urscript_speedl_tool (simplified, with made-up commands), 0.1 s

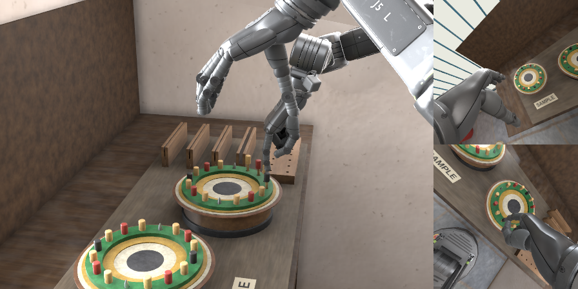R 167 458 1034, 38 92 1, -92 38 4, 0, tips 33 78 94, 29 110 121, 5 40 64, -10 37 59, -22 37 55. L 45 226 682, 0 100 0, 98 0 -21, 96, tips 15 12 123, 21 -106 124, 4 -106 125, -13 -107 122, -28 -104 102. Base. Camera 620, 0 39 92, 100 0 0

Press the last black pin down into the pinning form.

right: speedl(in_tool([-0.008, -0.005, 0.055, 0.00, 0.00, 0.00]), a=5)
right: rq_move(255)
right: set_thumb([0.000, 0.000, 0.000])
right: set_index([0.000, 0.000, 0.000])
right: set_middle([0.000, 0.000, 0.000])
right: set_ring([0.000, 0.000, 0.000])
right: set_little([0.000, 0.000, 0.000])
left: speedl(in_tool([0.000, 0.000, 0.000, 0.00, 0.00, 0.00]), a=5)
left: rq_move(0)
left: set_thumb([0.000, 0.000, 0.000])
left: set_index([0.000, 0.000, 0.000])
left: set_middle([0.000, 0.000, 0.000])
left: set_ring([0.000, 0.000, 0.000])
left: set_little([0.000, 0.000, 0.000])
set_base([0.000, 0.000, 0.00])
